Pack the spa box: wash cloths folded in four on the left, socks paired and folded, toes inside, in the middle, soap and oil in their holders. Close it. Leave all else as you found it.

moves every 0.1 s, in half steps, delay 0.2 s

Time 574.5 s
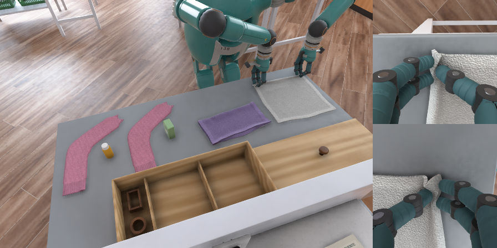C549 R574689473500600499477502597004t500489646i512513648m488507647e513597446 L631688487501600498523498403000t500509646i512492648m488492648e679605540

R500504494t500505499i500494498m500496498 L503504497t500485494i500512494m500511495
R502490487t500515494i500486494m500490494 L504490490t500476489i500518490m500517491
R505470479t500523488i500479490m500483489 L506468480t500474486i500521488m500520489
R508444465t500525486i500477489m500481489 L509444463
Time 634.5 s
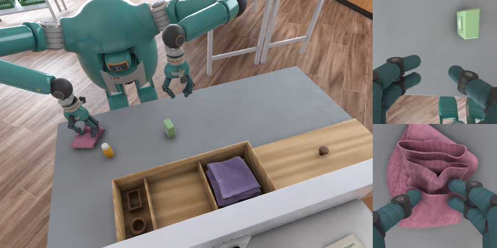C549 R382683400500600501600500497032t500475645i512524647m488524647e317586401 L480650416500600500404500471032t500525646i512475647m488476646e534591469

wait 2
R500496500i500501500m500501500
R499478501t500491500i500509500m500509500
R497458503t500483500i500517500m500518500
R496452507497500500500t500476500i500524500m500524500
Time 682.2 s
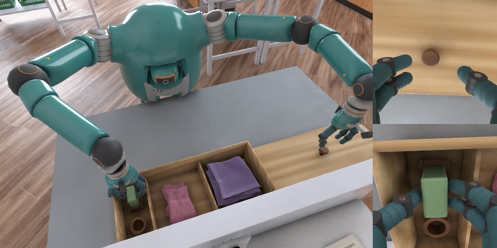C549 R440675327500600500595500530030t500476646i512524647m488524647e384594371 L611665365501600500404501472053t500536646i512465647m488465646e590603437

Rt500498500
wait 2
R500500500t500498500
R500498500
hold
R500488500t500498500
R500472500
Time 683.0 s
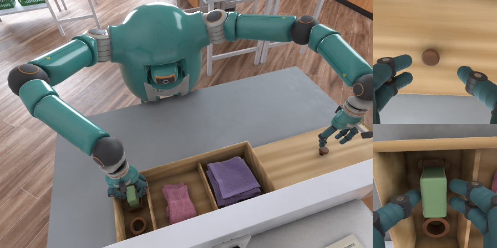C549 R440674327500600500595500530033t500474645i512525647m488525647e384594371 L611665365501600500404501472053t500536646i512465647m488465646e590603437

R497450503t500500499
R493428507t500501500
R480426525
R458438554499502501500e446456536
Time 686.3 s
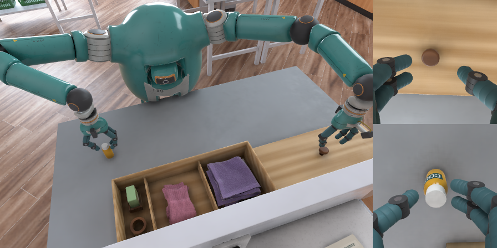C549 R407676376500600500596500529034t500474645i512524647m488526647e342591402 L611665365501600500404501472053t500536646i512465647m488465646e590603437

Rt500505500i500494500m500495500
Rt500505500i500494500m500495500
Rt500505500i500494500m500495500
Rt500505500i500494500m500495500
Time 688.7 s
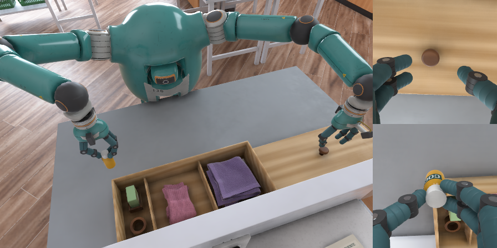C549 R425648343500600500596500528014t500483645i512514647m488515646e364581385 L611665365501600500404501472053t500536646i512465647m488465646e590603437

R557496395
R556498399497500500500
R554500403
R544520416
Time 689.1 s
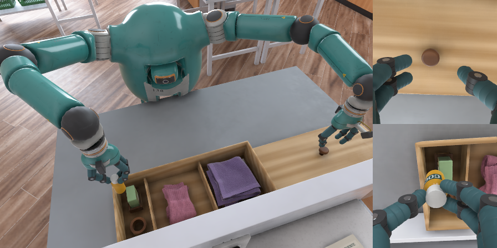C549 R438647321501600500596500528014t500483645i512514647m488515646e385584374 L611665365501600500404501472053t500536646i512465647m488465646e590603437

R532544430500500500500
R518562455
R506570477e529536486
R500560492499500501500
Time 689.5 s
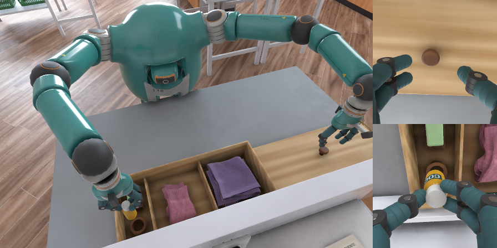C549 R446655306501600500596499528014t500483645i512514647m488515646e403595368 L611665365501600500404501472053t500536646i512465647m488465646e590603437

R500546497
R500528500
hold
hold
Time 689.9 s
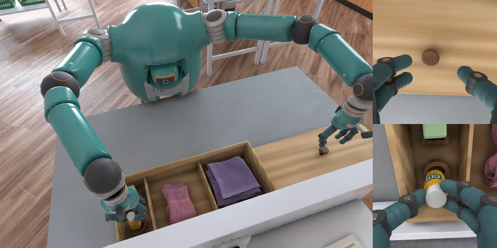C549 R446666305500600500596500528014t500483645i512514647m488515646e405599367 L611665365501600500404501472053t500536646i512465647m488465646e590603437

hold
R500502500
R501506501
R503510503
R504510501
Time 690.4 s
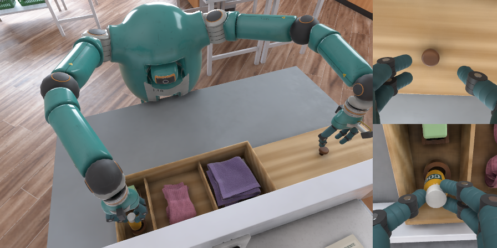C549 R446666305500600500596500528014t500483645i512514647m488515646e404599367 L611665365501600500404501472053t500536646i512465647m488465646e590603437

R503510500
R501512501
R500512500
R500510500
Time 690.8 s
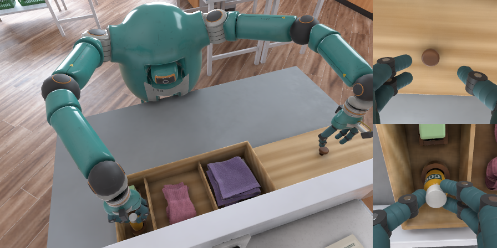C549 R446669306500600500596500528014t500483645i512514647m488515646e404601367 L611665365501600500404501472053t500536646i512465647m488465646e590603437

R500510500
R500512500
R500512500
R500510500
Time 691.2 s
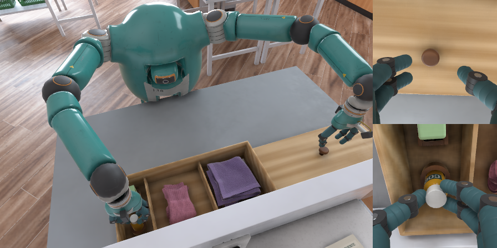C549 R446671306500600500596500528014t500483645i512514647m488515646e404602367 L611665365501600500404501472053t500536646i512465647m488465646e590603437

R500510500
R500512500
R500512500
R500510500
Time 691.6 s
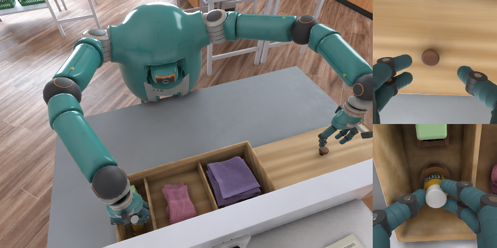C549 R446674306500600500596500528014t500483645i512514647m488515646e404603367 L611665365501600500404501472053t500536646i512465647m488465646e590603437

R500500500
hold
hold
hold
hold
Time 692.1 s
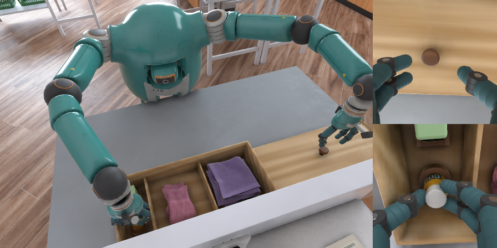C549 R447674306500600500596500528014t500483645i512514647m488515646e404604367 L611665365501600500404501472053t500536646i512465647m488465646e590603437

hold
Rt500510496i500491497m500492497 L503522506i500501500
Rt500504499i500497499m500497499 L503548511500498500500t500496500i500503500m500503500
Rt500499500i500501500m500501500 L504566513t500499500i500501500m500500501
R500498500t500498500i500502500m500502500 L503572509499498501500t500494499i500504499m500504500
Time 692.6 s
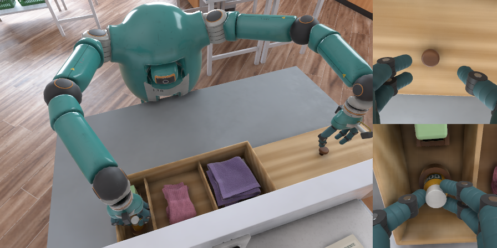C549 R446674306500600500596500528014t500483645i512514647m488515646e404604367 L611668366501600500404501472053t500536646i512466647m488465646e591605438

R500498500t500497500i500503500m500503500 L501564504t500501500i500500499m500501500
R500492500t500496500i500504500m500504500 L500548500t500501500
R500474500t500494500i500508500m500506500 L500526500i500499500m500499500
R499456501t500496500
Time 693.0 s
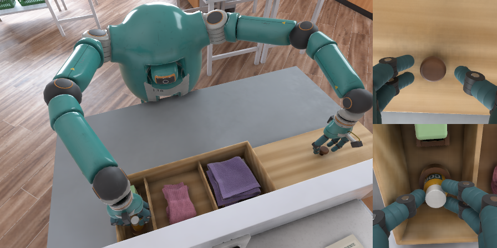C549 R446674306500600500596500528020t500480646i512517647m488518646e404603367 L611682368500600500404500471047t500532645i512468646m488468647e592610438

R493436510t500498500
R485426522500496500500
R469440549500492500500e430448517
R456466573500488500500e403450527
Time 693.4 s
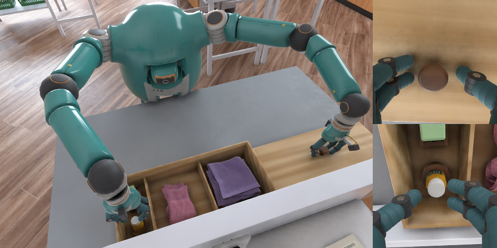C549 R445663307500600500596500528031t500475646i512524647m488523647e400596368 L611684368500600500404500471049t500534645i512467646m488467647e592610438

R446478588501484499500e393460536
R442480598503482500500e396468542
R435478596500480497500e390476553
R426482591496476490500e381486567
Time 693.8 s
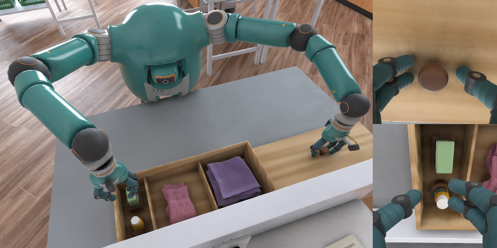C549 R436655323500600500593500538031t500475646i512524647m488523647e378587375 L611684368500600500404500471049t500534645i512467646m488467647e592610438

R412484579493468479500
R400486566488460470500
R393490556481456463500
R392492549477456461500
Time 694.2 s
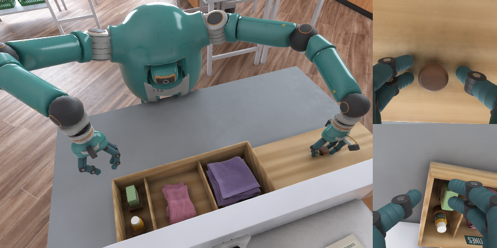C549 R419651342512599496582492557031t500475646i512524647m488523647e350587395 L611684368500600500404500471049t500534645i512467646m488467647e592611438

R392492546474456461500
R393492545468458461500
R395492543465462464500e458530638
R400494541465464467500e472538615
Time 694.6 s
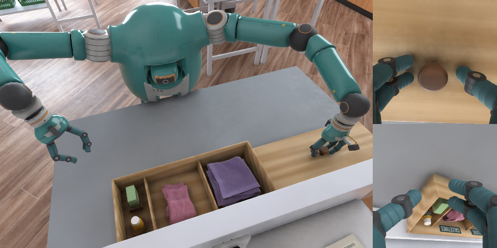C549 R396648353543589487556485582031t500475646i512524647m488523647e329593428 L611684368500600500404500471049t500534645i512467646m488467647e592611438

R423496533469470474500
R444498523476480481500
R470500512486490491500
R490500504494496497500
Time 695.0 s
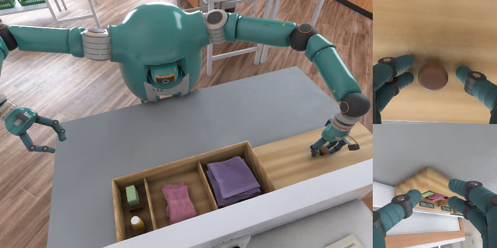C549 R378647360566572479533497594031t500475646i512524647m488523647e325600447 L611684368500600500404500471049t500534645i512467646m488467647e592610438

R500500500
hold
Rt500499500i500501500m500502500 Lt500499500i500501500m500502500
Rt500490500i500509500m500510500 Lt500495500i500504500m500505500
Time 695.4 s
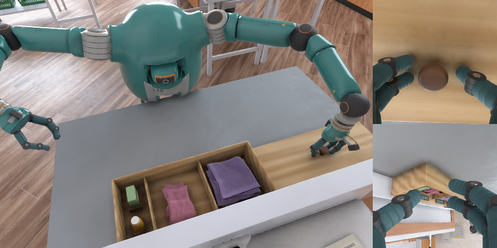C549 R375647361569569478530500595031t500475646i512524647m488523647e325601448 L611684368500600500404500471049t500534645i512467646m488467647e592610438

Rt500482500i500518500m500518500
Rt500476500i500524500m500524500 Lt500495500i500504500m500505500
Rt500474500i500527500m500527500 Lt500495500i500504500m500505500
Rt500475500i500526499m500524500 Lt500495500i500504500m500505500
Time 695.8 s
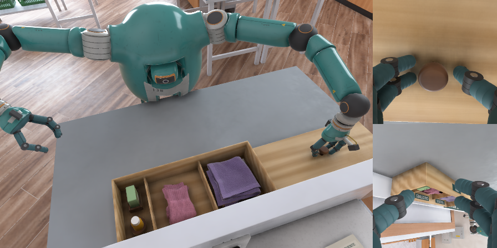C549 R375647361569569478530500595062t500460646i512539647m488539647e325601448 L611684368500600500404500471041t500529645i512471646m488471647e592610438

Rt500475500i500526499m500526500 Lt500495500i500504500m500505500
Rt500484500 Lt500495500i500504500m500505500
Ri500510499m500511499 Lt500495500i500504500m500505500
Rt500494499 Lt500495500i500504500m500505500
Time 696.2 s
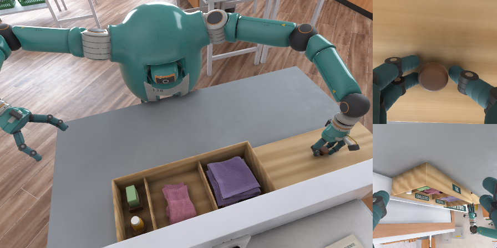C549 R375647361569569478530500595124t500429646i512571647m488570647e325601448 L611684368500600500404500471030t500524645i512475646m488477647e592610438

Rt500497499i500501500 Lt500495500i500504500m500505500
Rm500501500 Lt500495500i500504500m500505500
Lt500498500i500504500m500505500
Lt500501500i500504501m500505500
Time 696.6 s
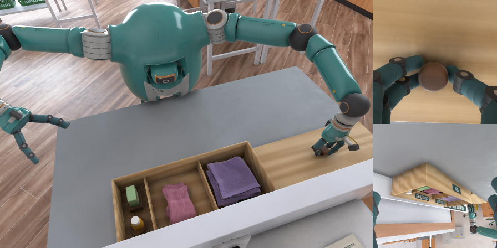C549 R375647361569569478530500595126t500425646i512574646m488574647e325601448 L611684368500600500404500471020t500518646i512480646m488483647e592610438

Li500504501m500505500
Li500504500m500505500
Li500506500m500500499
Li500506500m500499500
Lt500497499i500501499m500503499
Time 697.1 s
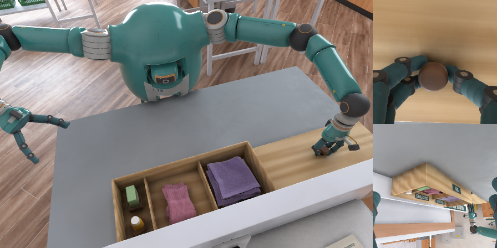C549 R375647361569569478530500595126t500425645i512574647m488574647e325601448 L612684368500600500404500471016t500519646i512484647m488487647e592610438

Lt500487495i500507496m500511496
Lt500479491i500514493m500518493
Lt500480491
Lt500485494i500511496m500512495
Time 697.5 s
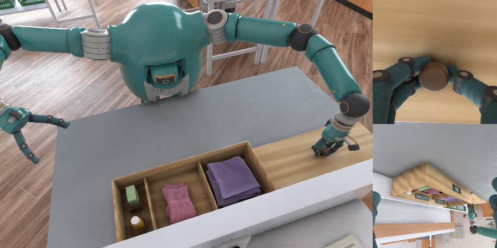C549 R375647361569569478530500595126t500425645i512574647m488574647e325601448 L611684368500600500404500471012t500518645i512488646m488489646e592610438

hold
hold
L500482500
L500462503
L499436504500500500500
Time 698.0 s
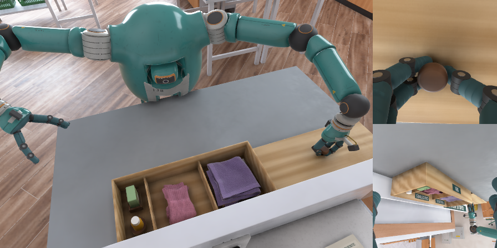C549 R375647361569569478530500595126t500425645i512574647m488574647e325601448 L611684368500600500404500471008t500515644i512489645m488491645e592610438

R499500501 L500412506t500484493i500513495m500513495
L500400506t500481491i500515493m500515493
L498402507t500479489i500516492m500517492
L476416498
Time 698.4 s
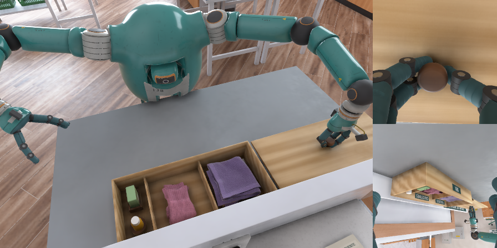C549 R375646361569569478530500595126t500425645i512574647m488574647e325601448 L611667369500600500404500471007t500515644i512489645m488491645e592603441

L445432486t500479490i500516493
L417458477
L400482471e489486477
L392496466e482490467
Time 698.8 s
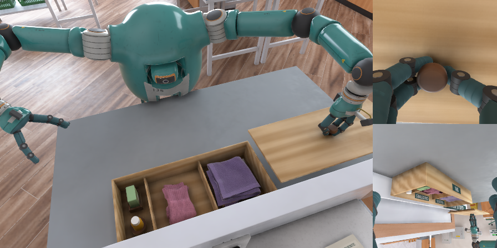C549 R375646361569569478530500595126t500425645i512574647m488574647e325601448 L601653367500600500404500471006t500514644i512490645m488491645e591598440

L392498466501500501500e478494463
L392496466e475496460
L390498467e471496456
L390500467
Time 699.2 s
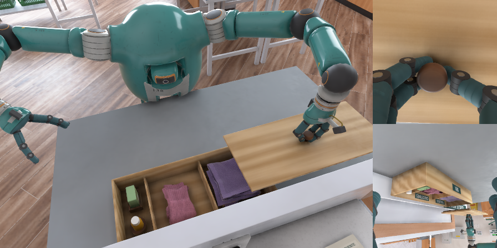C549 R375646361569569478530500595126t500425645i512574647m488574647e325601448 L578652359500600500404500471006t500514644i512490645m488491645e587596433

L392496466
L393498467500502500500
L393498467
L393496467
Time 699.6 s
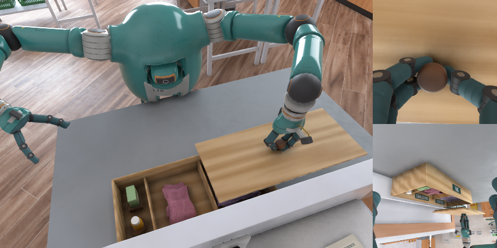C549 R375646361569569478530500595126t500425645i512574647m488574647e325601448 L557653352500600500404500471006t500514644i512490645m488491645e581596424

L392496466
L392498466e430498445
L393498467e426496449
L393498467e420500452
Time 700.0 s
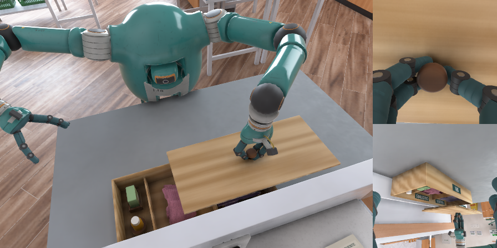C549 R375647361569569478530500595126t500425645i512574647m488574647e325601448 L530653343500600500404500472006t500514644i512490645m488491645e565597409

L392498466e412500455
L393498467
L397498468
L411506472
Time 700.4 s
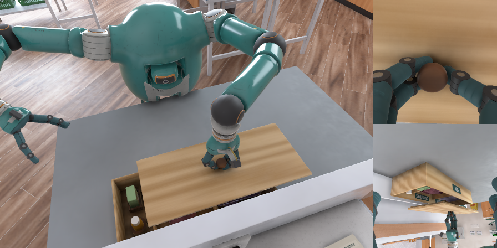C549 R375647361569569478530500595126t500425645i512574647m488574647e325601448 L507653336500600500404500472006t500514644i512490645m488491645e546597399

L433518476
L454524484
L468522487
L482514493
